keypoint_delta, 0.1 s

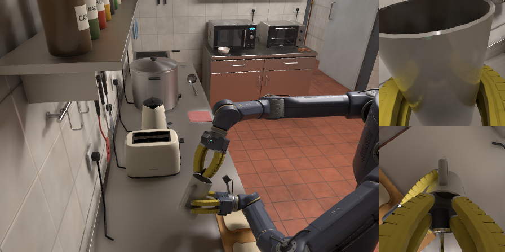R 47 690 851, -35 83 -43, -77 0 64, 22. L 0 797 825, -99 -12 -4, -8 35 93, 79. Camera 945, 0 50 87, 100 0 0

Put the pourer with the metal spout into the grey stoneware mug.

R497506497495501503502500497 L500499500501495486499503513
